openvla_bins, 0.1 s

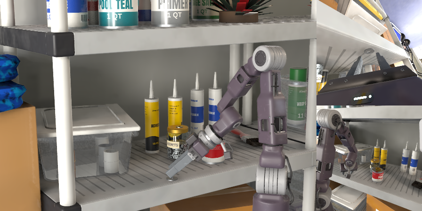R 45 207 1690, -72 65 25, -16 20 -97, 50. Camera 563, -1 -98 -20

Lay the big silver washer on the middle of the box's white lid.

128 131 128 128 128 128 116
